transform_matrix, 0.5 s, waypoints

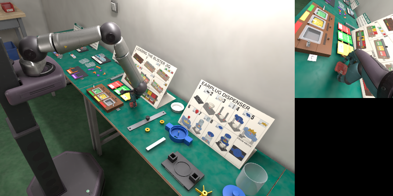R 520 -139 822, 0 0 -100, 41 91 0, 30, tips 15 15 125, 15 78 125, 6 43 74, -10 40 66, -22 39 60. Base. Camera -114 -956 1683, 54 57 -62, 76 -65 5
matrix: -0.910 0.414 -0.002 0.520 0.414 0.910 0.003 -0.139 0.003 0.002 -1.000 0.822; gripper: 0.030; thumb: 0.015 0.015 0.125; index: 0.015 0.078 0.125; middle: 0.006 0.043 0.074; ring: -0.010 0.040 0.066; little: -0.022 0.039 0.060
base: 0.000 0.000 0.000

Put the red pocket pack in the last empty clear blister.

matrix: -0.910 0.415 -0.002 0.520 0.415 0.910 0.003 -0.139 0.003 0.002 -1.000 0.823; gripper: 0.018; thumb: 0.015 0.024 0.125; index: 0.015 0.070 0.125; middle: 0.006 0.043 0.075; ring: -0.010 0.040 0.067; little: -0.021 0.039 0.060
